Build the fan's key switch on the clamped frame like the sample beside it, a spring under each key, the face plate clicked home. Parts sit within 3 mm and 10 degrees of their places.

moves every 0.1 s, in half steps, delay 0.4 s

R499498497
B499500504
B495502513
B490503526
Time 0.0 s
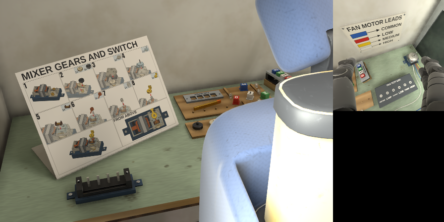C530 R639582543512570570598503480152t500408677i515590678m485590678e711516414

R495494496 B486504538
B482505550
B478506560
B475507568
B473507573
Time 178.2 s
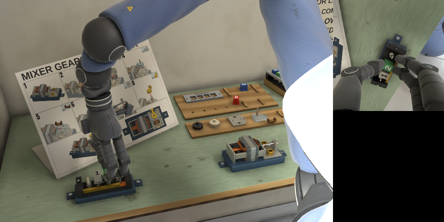C530 R456646439501600497556497417020t500479677i515525678m485518679e553523476

Rt500500499i500501500m500502501
Rt500498499i500503500m500503500
Rt500496500i500505500m500504500
Rt500496500i500504500m500504500
Rt500497500i500501500m500506500
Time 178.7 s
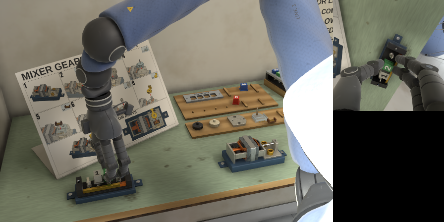C530 R456647439501600497556497417021t500478677i515525678m485519679e553523476

R501488496t500498500i500497500m500505499
R503468497i500496500m500503499
R509452505501502503500m500500499
R526446525503508505500
R547452544508516509500
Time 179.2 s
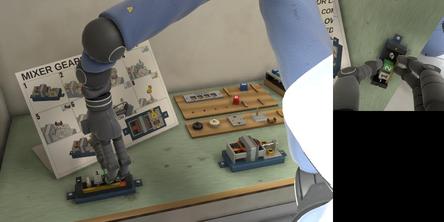C530 R456647439501600497556497417031t500474677i515529678m485525679e553523476

R564468562514520515500
R576484572519524519500e621548534
R578494573523524522500
R575498570523524520500
R573498569522526517500
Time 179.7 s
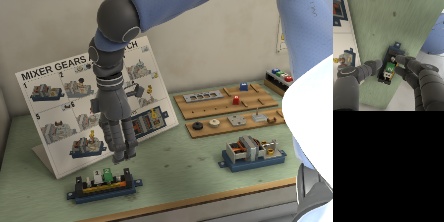C530 R462636446496600501549503413030t500473677i515526678m485526678e566521476

R573500569521528515500
R571500568517526512500
R566500565513524506500
R559500560510524503500
R557500558508524502500e556532496
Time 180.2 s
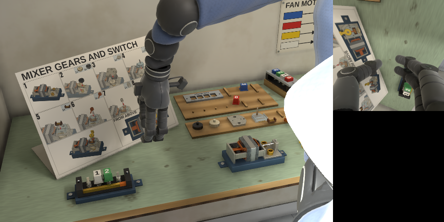C530 R481635466479596520526526407030t500473677i515526678m485526678e597536484

R559498558509524505500e567494467
R561496559509524505500e574458439
R566496565511526506500e570450430
R573498573514528509500e574482444
R581500582515530511500e580516460
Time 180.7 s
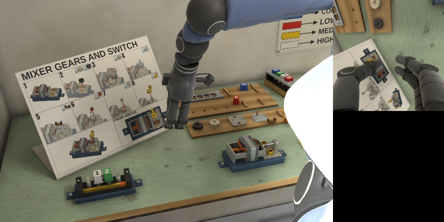C530 R499636485479592534501535406030t500473677i515526678m485526678e620550485

R586500588513532511500
R588500588508534507500e562514463
R582498585487532500500e534464446
R575496582468528494500e498424441
R568492578457524491500e474438471
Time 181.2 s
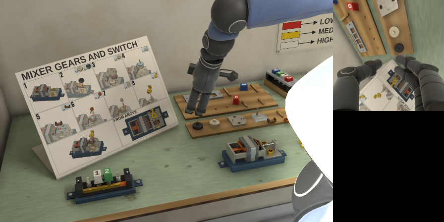C530 R516636504481587546477542412030t500473677i515526678m485526678e636545472

R563498574452522491500e462472507
R559506571454520494500e445468516
R557512566460520494500e437468520
R548520553472516495500e451492529
R538532539484514497500
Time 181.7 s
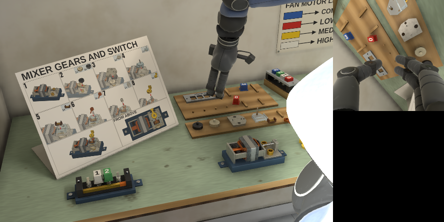C530 R536636525494596528456523413030t500473677i515526678m485526678e641536461

R524536522494510498500
R512530508
R503516499
R501504496500500500500
hold
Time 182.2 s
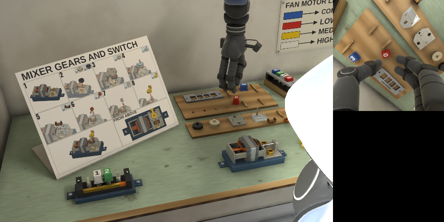C530 R549643540500600500443500418030t500473677i515526678m485526678e630532466

hold
R502502501
R502510501503502499500
R503516499
R501518498
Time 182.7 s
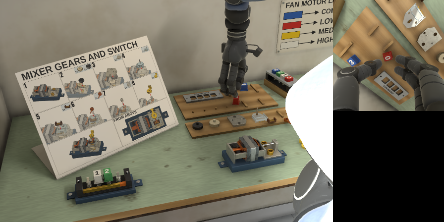C530 R550647541500600500442500418030t500473677i515526678m485526678e630535468

R501518498
R501516498
R501512496
R501508496
hold
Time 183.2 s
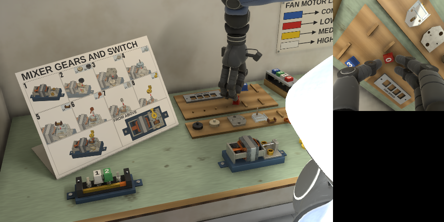C530 R550651541500600501442501419030t500473677i515526678m485526678e630536469

hold
hold
Rt500507500i500494501
hold
Ri500493501
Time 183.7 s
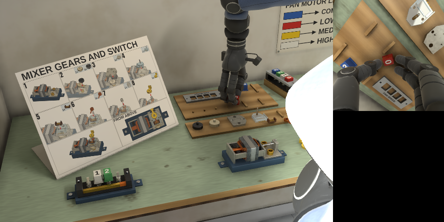C530 R550654541500600501442501419030t500473677i515526678m485526678e631538470

Ri500493499
Rt500502500i500491499
Rt500503499i500490498
Rt500505499i500489497
Rt500507498i500487496
Rt500509497i500486495
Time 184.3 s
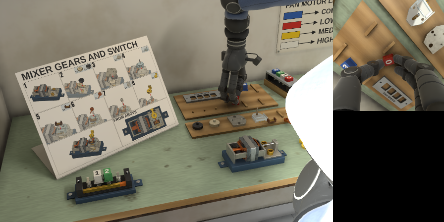C530 R550654541500600501442501419021t500479677i515519679m485526678e631538470

Rt500510496
hold
hold
R501476498
R499454496
R486438483504498501500
